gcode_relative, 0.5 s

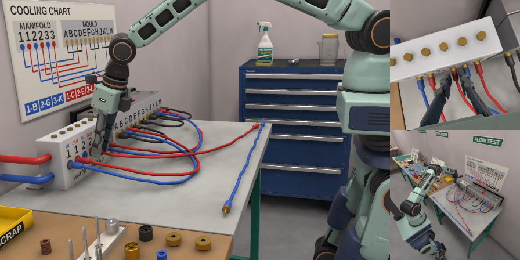R 718 215 75, 33 -1 -94, -1 -100 1, 24. Base. Camera 185 1081 398, 28 -92 -28, -96 -28 -3

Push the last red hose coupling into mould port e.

G91 G1 X-10.0 Y-8.2 Z27.5 A0.0 B-0.1 C-3.9 S23.8
